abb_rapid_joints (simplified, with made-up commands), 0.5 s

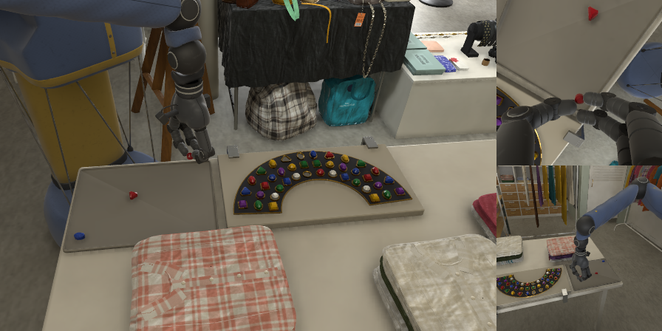R joints 112 24 -113 112 -70 14 3, 688 -47 48, -1 0 -100, -99 12 1, 4, tips 0 -16 159, 15 15 161, -15 7 159. Torso joints 521. Base. Camera 1338 -530 725, -52 54 -66, 70 71 3
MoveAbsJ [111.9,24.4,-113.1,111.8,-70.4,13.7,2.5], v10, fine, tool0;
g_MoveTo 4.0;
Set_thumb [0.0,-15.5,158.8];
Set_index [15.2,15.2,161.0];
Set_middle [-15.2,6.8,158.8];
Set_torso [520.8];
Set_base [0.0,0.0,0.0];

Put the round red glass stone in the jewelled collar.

MoveAbsJ [109.9,14.4,-112.5,95.0,-71.2,17.5,1.7], v300, fine, tool0;
g_MoveTo 0.0;
Set_thumb [0.0,-12.9,157.2];
Set_index [15.2,10.8,158.9];
Set_middle [-15.2,7.4,158.8];
